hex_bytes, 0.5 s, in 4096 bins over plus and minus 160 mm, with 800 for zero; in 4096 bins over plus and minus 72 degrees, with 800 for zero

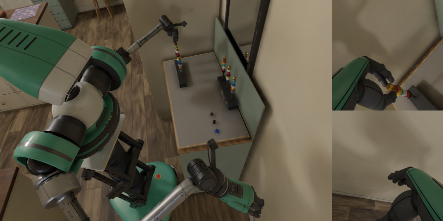R 117 707 182, 0 100 0, 97 0 -23, 96, tips 15 -12 123, 21 106 124, 4 106 125, -13 107 122, -28 104 102. L -59 826 1224, 1 100 0, -17 0 -98, 17, tips 17 -32 124, 24 -64 126, 6 -63 125, -10 -43 56, -22 -42 51. Base. Camera 1865, -11 78 61, 99 14 0

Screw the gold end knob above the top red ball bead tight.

8008008008008008000008008008008008008008008008008008008008008008008087FA7F78057FE339CFC7F18097FF7F38008008008008008028198527FC815842800800800
